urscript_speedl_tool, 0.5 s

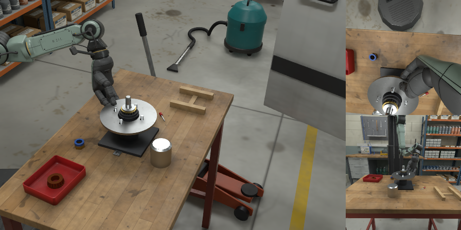R -178 795 1175, 52 41 -75, -24 91 33, 1, tips 20 51 145, 27 70 150, 4 71 150, -16 72 146. Base. Camera 898, 2 58 81, 100 -4 0

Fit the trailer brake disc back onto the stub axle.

speedl(in_tool([0.000, 0.007, 0.016, -0.18, 0.00, -0.01]), a=5)
rq_move(249)
set_thumb([-0.011, -0.079, 0.045])
set_index([0.003, 0.063, 0.028])
set_middle([-0.001, 0.032, 0.015])
set_ring([-0.002, 0.022, 0.007])
set_base([0.000, 0.000, 0.000])
